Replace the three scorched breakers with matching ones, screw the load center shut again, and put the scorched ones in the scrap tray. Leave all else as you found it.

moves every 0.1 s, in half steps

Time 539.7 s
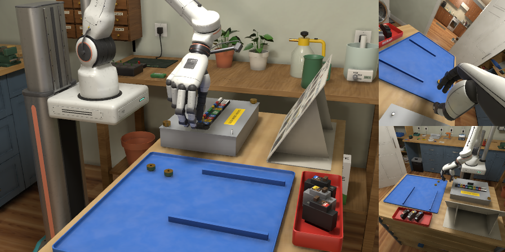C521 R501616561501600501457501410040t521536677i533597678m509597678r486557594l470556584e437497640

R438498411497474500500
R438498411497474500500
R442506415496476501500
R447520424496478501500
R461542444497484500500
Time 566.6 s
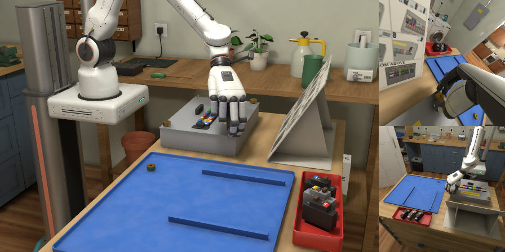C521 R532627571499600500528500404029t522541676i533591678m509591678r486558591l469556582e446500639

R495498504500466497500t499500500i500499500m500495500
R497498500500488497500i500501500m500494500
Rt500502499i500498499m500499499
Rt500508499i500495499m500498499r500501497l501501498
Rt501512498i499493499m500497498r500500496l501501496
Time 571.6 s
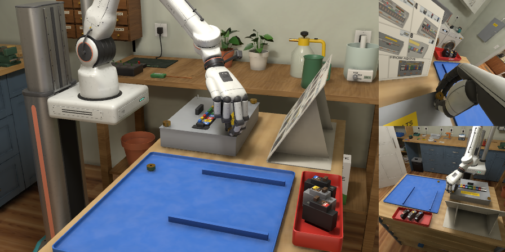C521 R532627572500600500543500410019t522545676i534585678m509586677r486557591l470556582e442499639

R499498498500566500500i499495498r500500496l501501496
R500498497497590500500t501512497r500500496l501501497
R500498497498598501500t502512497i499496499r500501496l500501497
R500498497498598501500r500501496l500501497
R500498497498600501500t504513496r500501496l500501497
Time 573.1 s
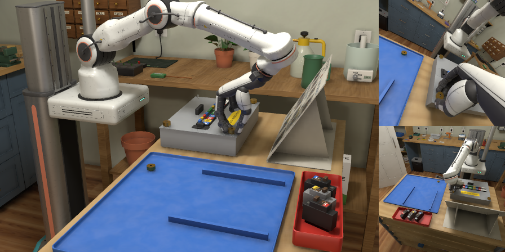C521 R532627571499600499427500568017t522547676i533585678m508585677r486561579l469559572e477543611

R497498500502584496500t502508498i499495499m500497499
R497498500500550497500t501503499i500499499m500499499r500499500
R497498500500514497500t500499500i500501500m500501500
R497498500502468496500i500502500m500502500
R498498501502432496500t500498500i500502500m500502500
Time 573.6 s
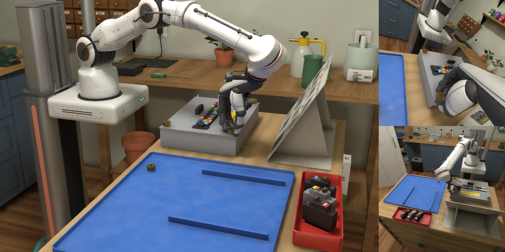C521 R532627571499600499456500590019t521546676i534586678m508586677r486561580l469559572e473542608

R498498501500410500500t500498500i500503500m500503500
R498500501498400501500t500496500i500503500m500503500
R500500503498396501500t500498500m500503500
R498498504498396504500i500502500r500500502l500499502
R497498503498392504500r500499502
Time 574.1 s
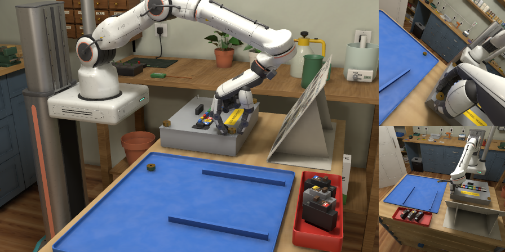C521 R532628571501600501401501513027t521542676i533590678m508591678r486560580l469559572e478535620

R498498501497394503500r500499502
R498496501497396500500i500501500r500499502l501499502
R497496503497396500500
R497496503498396501500r500500502l501500502
R498498504498400501500r500500502l500500502
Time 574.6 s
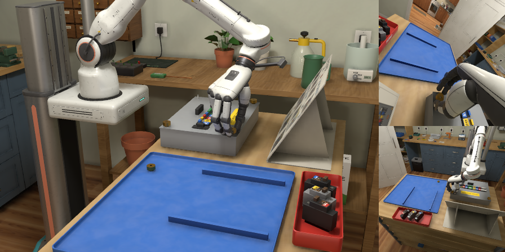C521 R532627571500600501428501430028t522542676i533591678m508591678r486559583l469558575e465514634

R497498503499400498500t499500500
R497500503499400498500
R497500503499402498500l501500500
R497500503500404497500
R494500502500424497500i500496500m501496500r500498509l501498508
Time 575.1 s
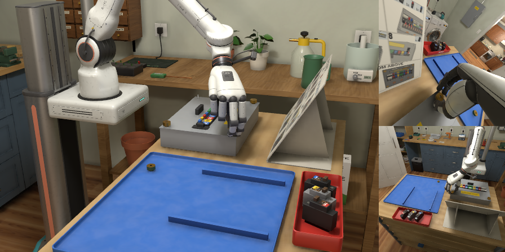C521 R533627571499600500523500403029t523541677i533591678m508591678r486559585l469558577e446501639

R494500502500456497500
R497500503500482497500t499499500i500496500m500496500
R498500501i500501500m500496500
Rt499501500i500499500m499500500
Rt500506499i500497499m500499499r500500498l501500498
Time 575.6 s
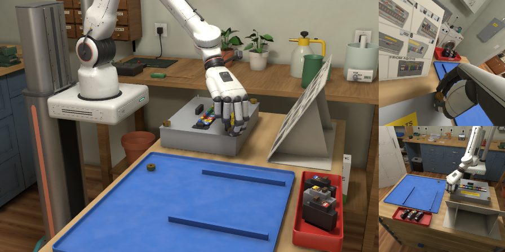C521 R532627571500600500543500410024t522542676i534588678m509586678r486557594l470556585e442499639

Rt500507499m500499499r500500496l501500496
Rt500505499
R497498500500522500500t500505499i499497500r500500496l501500496
R499498498500560500500t500505499i499497500m500498500r500500496l500501496
R502498499497588500500t500507498r499500496
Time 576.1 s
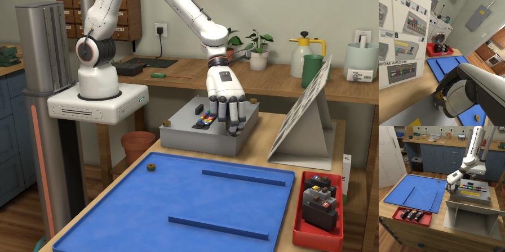C521 R532627571501600500514500401019t520545676i533586678m509584677r486557587l470556578e445500639

R502498499498596501500t502509498i500496499m500497500r499501496l500501497
R502498499498598501500t503511498i500496499m500497499r500501497l500501497
R502498499498598501500t504512498i500496499m500497499r500501497
R502498499500602503500t504513497i499496499r500501497l500501497
R502498499501604502500t505513497r500501497
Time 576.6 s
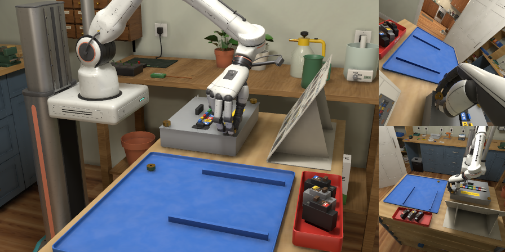C521 R532627572501600499428500431017t519545676i534585678m509583677r486558582l469558574e465513635

R502498496501606502500m500497499r500502497l500501498
R500498494501606502500i499495498l500501499
R499500496500608500500r499502498l500501499
R499500496502608499500t505511497
R499498496502606499500
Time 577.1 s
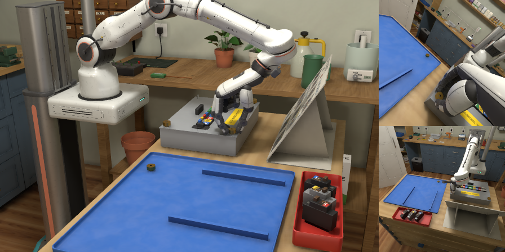C521 R532627572499600499403500524017t520546676i533586678m509583677r486561579l468559572e478536621

R499498496500606497500
R498498494500604497500
R496498495502598496500
R496498495502586496500t504508498
R495496497502554496500t501503499i500498499m500499499
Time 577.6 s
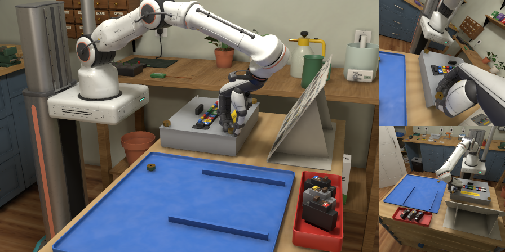C521 R533628572499600499452500588017t521546676i533586678m509583677r486561579l468559572e474542608

R496498498502516496500t500499500i500501500m500501500
R496498498500472497500i500502500m500502500
R496498498500434497500t501499500i500502500m500502500
R500498500500412500500t501498500i500503500m500502500
R500498500498400501500t500496500i500504500m500503500
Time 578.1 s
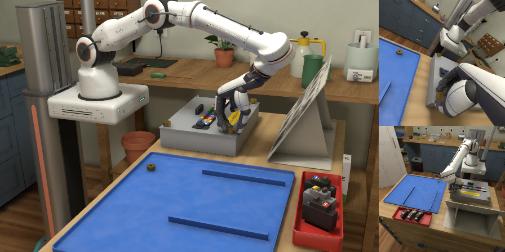C521 R532627571501600500420501560023t521544676i534589678m509587678r486561579l468559572e476542611

R498500501498396501500t500497500m500503500
R496498501498394504500
R496498501498392504500
R498498501498394501500m500502500r500499502l500499502
R498498501498394501500
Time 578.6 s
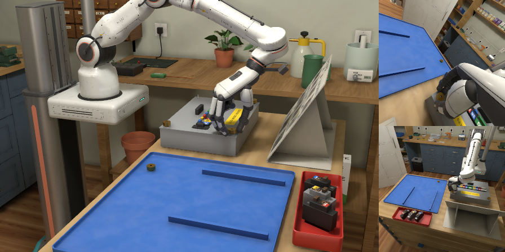C521 R532628571501600501403501475028t521541676i533591678m509590678r486560580l468559573e475527626

R498496501498394501500r500500504
R497496503497398500500r500499503l501500502
R497498503497398500500l501500502
R497498503499400498500r500499502l501500502
R498500504500400500500l501499502
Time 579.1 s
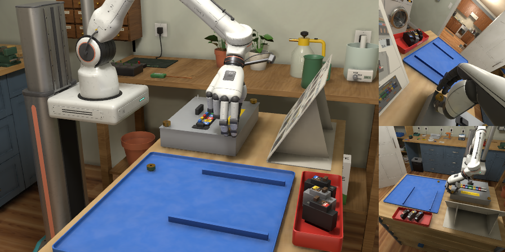C521 R533627571499600500476500403029t522541676i534592678m509591678r486559585l469558576e458508637

R497500503499402498500
R496500501500404497500
R494500502500420497500t499499500i500496500m500496500r500498509l501498508
R494500502500454497500
R497500503500480497500i500496500m500496500r500499507
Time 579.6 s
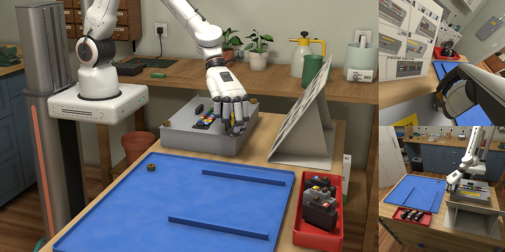C521 R532627571499600500540500408026t522541676i534589678m509588678r486557592l470555583e443500639

Ri500496500m500496500
Ri500496500m500496500
Rt500501500i500499500m500500499l500500499
Rt500506499i499498499m500499499r500501497l500500497
R497500500500518500500t501511498i499496498m500497498r500500496l501500496
R497500500500556500500r500500496l501501496
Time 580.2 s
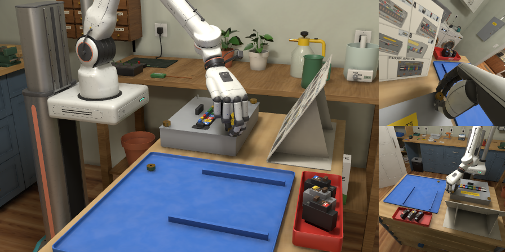C521 R532627571500600500541500409022t522543676i534587678m509585677r486557592l469556583e443500639

R497498500498586501500i499494498m500496499r500500496l501501496
R497498500497598503500t502510498i498493498r500500496l501501496
R497498500498600501500r500501496
R502498499498598501500t501511497i499496499m500497499r500501496l500501497
R500498497500600503500r500501496l500501497
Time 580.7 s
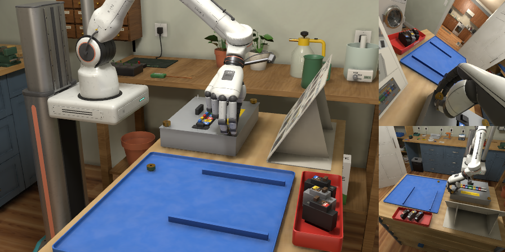C521 R532627571501600499461500408018t521545676i533584677m509583677r486557586l470557577e460509637

R500498497501602502500r500501496l500501497
R500498497501604502500r500501496l500501497
R500498497501606502500m499496499
R500498497502606499500r499502498l500501498
R499498496502606499500
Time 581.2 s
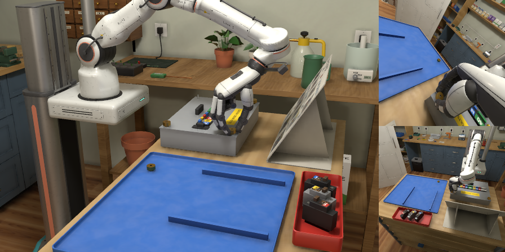C521 R532627572500600498400499491017t520546676i533584677m508583677r486559580l469559573e477531624

R499498496503606497500
R500498497503604497500
R497498497502604496500
R497498497500598497500
R497496497502588496500t502508498r500501499
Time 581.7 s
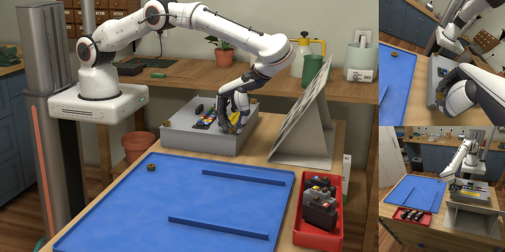C521 R532628572499600499431500572017t520546676i533585677m508583677r486560580l469559572e476543609

R499498498502558496500t501504499i500498499m500498499
Rt500499500i500501500m500501500r500499500
R499498498500474494500i500502500m500502500r500499500
R499498498502436496500t500498500i500502500m500502500
R499498498499412498500t500498500i500502500m500503500
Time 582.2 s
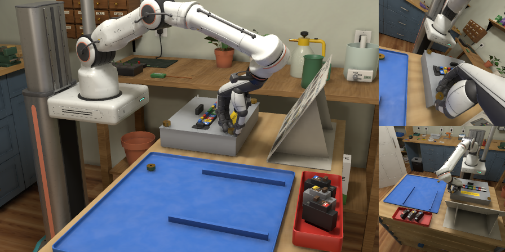C521 R532627571500600500440500580020t520544676i534587677m508585677r486560580l469559572e475543609

R497500500497400500500t500497500i500503500
R498498501498394501500t500499500i500502500m500502500
R498498501500394503500t500501500
R497498500500394503500t500501500i500501500m500503500r500499502l500499502
R497496500497394503500t501500500i500502500m500503500r500498503l501497503
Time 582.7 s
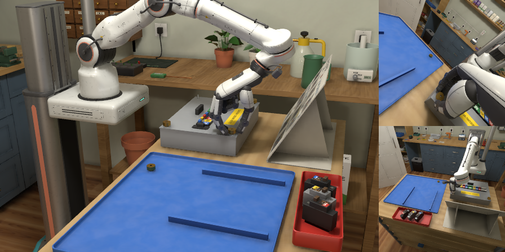C521 R532628571501600501400501497025t520543676i534589677m508589677r486559580l469559572e477532623

R499496498496394501500i500502501r500499503l501498503
R498496501498392501500r500499503
R498498501500396500500r500500502l500500502
R498498501499398498500l500501502
R497498503499398498500t498500500r500501501
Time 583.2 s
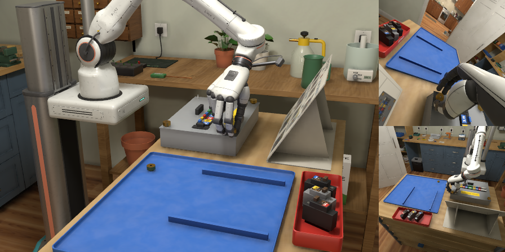C521 R532628571500600501439501421028t522542676i534591678m508591677r486558584l469557576e462511636

R497498503497398500500
R497500503499400498500t498501500
R497500503502402499500
R497500503500416497500t499498501i500495500m501497500r500499509l501498508
R496500501499448498500t500497501i500499500m501496501
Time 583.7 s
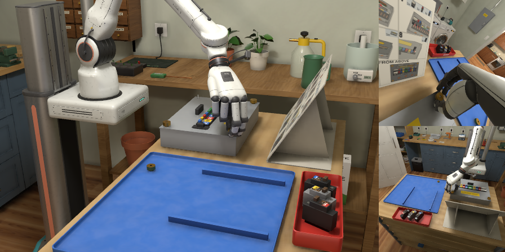C521 R532627571499600500533501406027t522542676i534590678m508590677r486558587l469557579e445500639

R496500501499478498500
R498500501500492497500m500495500
Rt499502499i500497499m500499499
Rt500507498i499493498m500498498r500500497l501500497
Rt500512497i499491498m500497498r500500496l501500496
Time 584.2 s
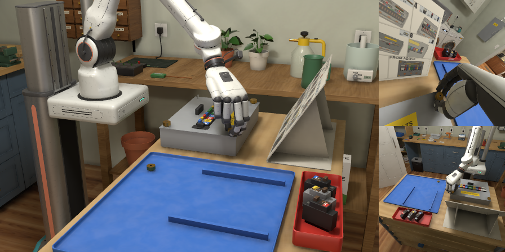C521 R532627571500600500543500410022t522543676i534588678m509585677r486558593l470556584e442499639

Rt500508499i499495499m500497499r500500496
Rt501508499i499495499r500500496l501501496
R497500500500522500500t501509498i499494498m500498499r500500496
R497500500500560500500t501510498i499495499m499496499r500500496l501501497
R499500498498588501500r499501496l500501497
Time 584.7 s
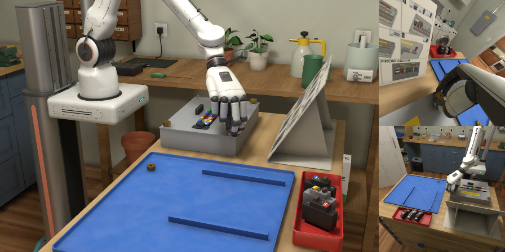C521 R532627571501600500523500403018t522545676i533585677m509584676r486557587l471557578e446500639

R499498498498596501500r499501496l500501497
R499498498498598501500t501511497i500495499m500497499r500501496l500501497
R499500498500600503500r500501496l500501497
R500500497500602503500l500501497
R500498497501604502500t502512497i499497499r499502498
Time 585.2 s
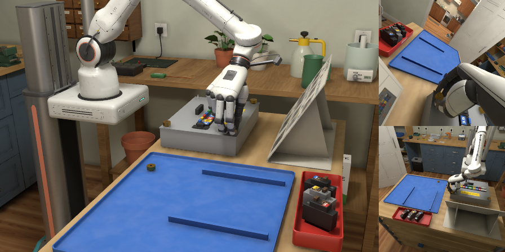C521 R532627572501600499443500418017t521545676i534584678m508582677r486559581l470558574e465513635

R499498498501606502500l500501499
R500500497501606502500r499502499
R500500497500606500500t503511497i499496499
R497498497502608499500
R497498497502606499500
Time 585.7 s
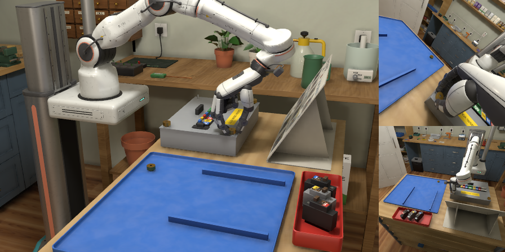C521 R532627572500600498401500514017t521546676i534585678m508584677r485561580l469560572e478535621

R497500497503606497500
R499500498502606496500
R499498498502598496500
R499498498503586497500t503508498
R499498498502554496500t503503499i500499499m500498499
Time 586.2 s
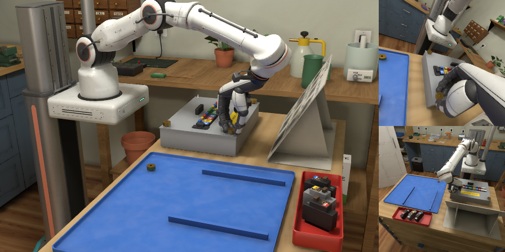C521 R532628572499600499445500584017t518546676i534585678m509585677r485561580l469560572e474542608

R496500498500518497500t503500500i500501500m500500499
R496500498500472497500t503499500i500502500m500501500
R496500498500434497500t503498500i500502500m500502500
R497500500502414499500t502498500i500503500m500502500
R497500500500410500500t502500501i500499500r501497514l501496512
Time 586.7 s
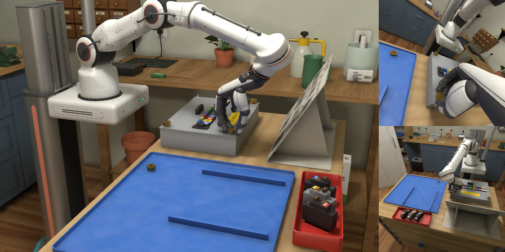C521 R532628571501600500426501568022t520544676i534587678m509587677r485561580l469560572e476543611

R500500500498434501500t502505500i499497500m500498500r501497512l501496511
R498500501500466503500t502510498i499494499m500495499r500499506l501498505
R497500500500488503500t501511497i499494498m500494498r500500496l501501496
Rr500500496l501501496
R497500500t500510497m500495498r500501496l501501497
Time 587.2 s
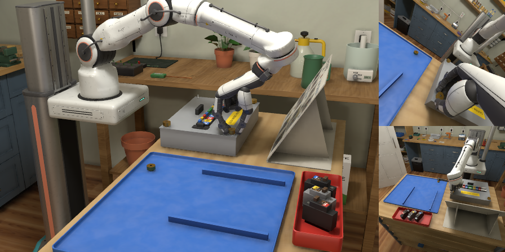C521 R532628571500600500409500541017t522547676i533585677m508585677r486558588l470556579e479541615

Rr500501496l501501497
Rt501512497i499494499m500494498
R497498500500502500500t501520494i499491497m500490496r499501496l500501497
R497498500500510500500t502522493i498490497m500489496r499501497l500501497
R497500500499544498500i498489497r499501497
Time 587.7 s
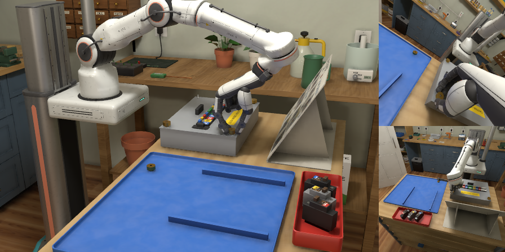C521 R532628571500600500410500544016t522547676i534584677m509585677r486559582l470558574e479542615

R497500500499578498500t502522493i498490497r500502498l500501498
R498500501500590500500
R500500503502584499500t507522493m499488495r500502499
R500500503502556496500
R503500503502522496500t511522493i498492497m499487495
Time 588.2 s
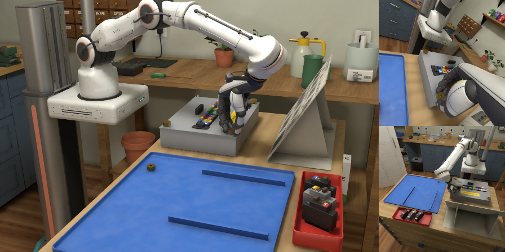C521 R532628571499600499458500591014t515548675i534582677m509586677r486561580l469559572e473541607

R503498503
hold
Rt510517495i498494498m499489496
R503498503500496497500t504507498i499497499m500496498
R503498503499490498500t500499500i500501500m500501500
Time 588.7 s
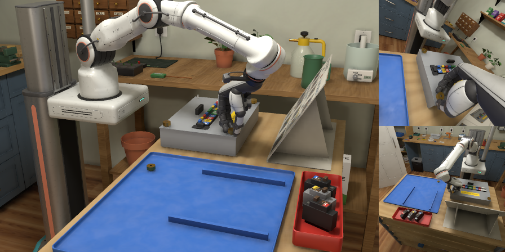C521 R532628571500600500458500591015t516548675i534582677m509586678r486561580l469559572e472541607

R501496504500490500500i500501500m500501500
R501492504t500498500i500502500m500502500
R503480503500498500500t500498500i500502500m500502500
R500466503t501495500i499506500m500505500r500499501l500499501
R498472501t503491501i500512500m500508500r500496504l501498505
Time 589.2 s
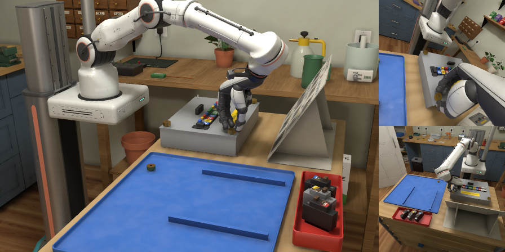C521 R532624571500600500453500588023t515544675i534586678m509590678r486561580l469559572e473541608

Rt504492501i499511500m500507500r500496506l500498504
R498500501500500500500t504495501r500498508l501498508
Rm500502500l500499505
Rt502499500r500500504l501500504
Rr500500503l501500502
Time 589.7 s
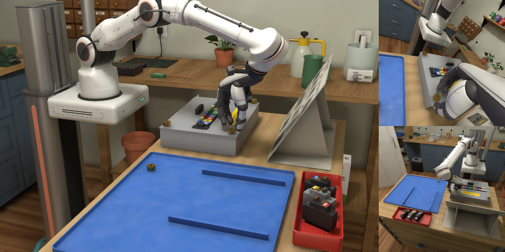C521 R532623571500600500453500588040t520536676i533597678m509597678r486557589l469556581e473540608

Rr500500503l501500502
R496490501500498500500r500500503l500500502
R493472498500494500500r500500503l500500502
R479462494500480500500l500499502
R455470483500452500500
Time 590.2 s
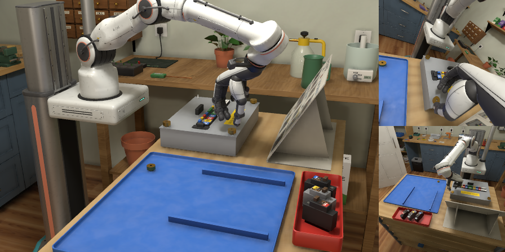C521 R529617570501600500443501582040t521536676i533597678m509597678r486557594l469556584e472538608

R433482473500426500500
R418492467498412501500l501500500
R412496467500406503500
R411498465500404506500
R411498465498404504500
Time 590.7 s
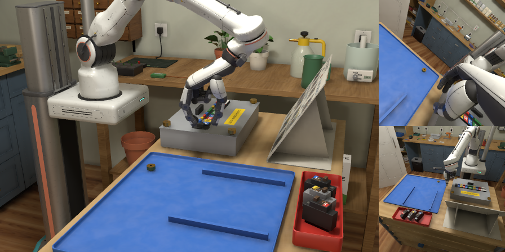C521 R508616560502600500401502511040t521536676i533597678m509597678r486557594l470555585e463520618

R411496465498402504500
R414496465498404504500
R414496465498408504500
R416496466497412503500
R419498469497412503500
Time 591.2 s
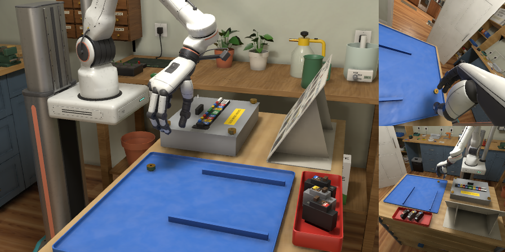C521 R485616550501600501428501431040t521536676i533597678m509597678r486557594l470555585e440500633

R423502471498416501500
R427512472497422500500
R435528476497432500500
R460554489497458500500
R482572497497480500500
